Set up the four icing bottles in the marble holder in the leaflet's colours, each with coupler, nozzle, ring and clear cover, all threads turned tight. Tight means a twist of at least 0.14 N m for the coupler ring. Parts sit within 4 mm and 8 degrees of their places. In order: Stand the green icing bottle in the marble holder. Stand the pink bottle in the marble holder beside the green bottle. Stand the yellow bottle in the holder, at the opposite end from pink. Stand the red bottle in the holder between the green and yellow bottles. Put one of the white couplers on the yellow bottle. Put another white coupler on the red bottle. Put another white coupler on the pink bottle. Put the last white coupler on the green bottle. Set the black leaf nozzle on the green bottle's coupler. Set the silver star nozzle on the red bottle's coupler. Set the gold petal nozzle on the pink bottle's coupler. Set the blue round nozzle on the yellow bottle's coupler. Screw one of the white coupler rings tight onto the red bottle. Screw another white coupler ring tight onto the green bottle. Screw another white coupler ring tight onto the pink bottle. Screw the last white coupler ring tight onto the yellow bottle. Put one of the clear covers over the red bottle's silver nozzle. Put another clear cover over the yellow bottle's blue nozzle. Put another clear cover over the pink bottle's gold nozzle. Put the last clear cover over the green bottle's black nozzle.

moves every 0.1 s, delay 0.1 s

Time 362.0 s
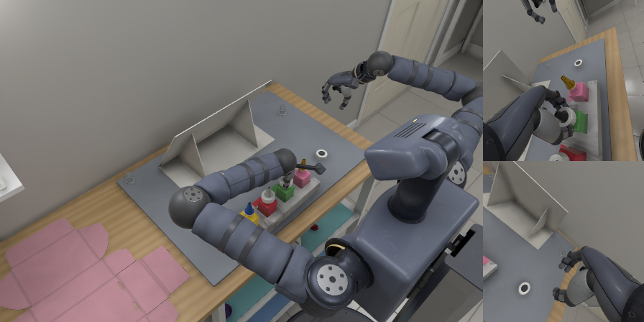C548 R580718518500600500425500567039t514519624i524574625m506574625r490540566l479539559e676686486 L538749458499600499466499406033t516477624i524430625m505429625r490458557l479459552e473682381

L499499501501534499500
L500499501500535500500e496532501
Re501501500 L500499501500538500500e500551508
L500500500500540500500e508556515
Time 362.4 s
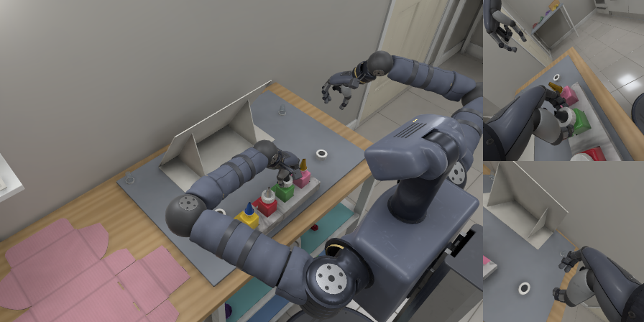C548 R580718518500600500425500567039t514519624i524574625m506574625r490540566l479539559e676687486 L538749458499600500428499430033t516477624i524430625m505429625r490458556l478458551e471689381

L500501500500545500500
L500501500500552500500
L501499500501546500500
L502499500500533500500
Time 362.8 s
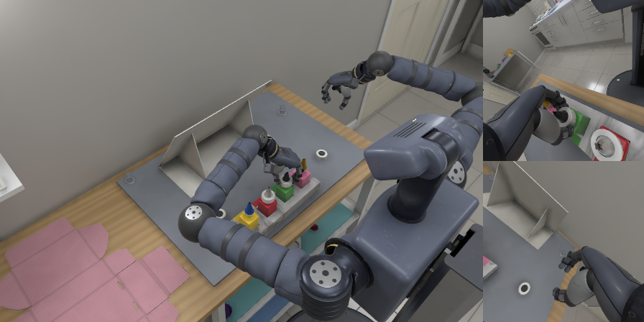C548 R580718518500600500425500567039t514519624i524574625m506574625r490540566l479539559e676686486 L538749458500600500400500492033t516477624i524430625m505428625r489458556l478458551e477706391

L501500499500519500500
hold
L500499499t499482495i499510498m501511496r500499499
Lt499484496i499509498m501510496
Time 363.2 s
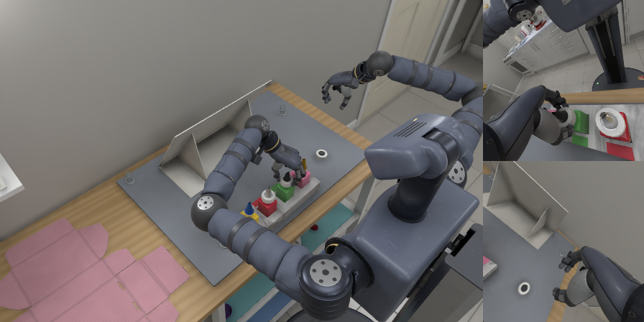C548 R580718519500600500425500567039t514519624i524574625m506574625r490540566l479539559e676687486 L538749459501600500403500523033t516477624i524430625m505428625r489458556l478458551e482707397

hold
Lm500509497
Lt500489498i499505499m500505498
Lt500498500i500501500m500501500
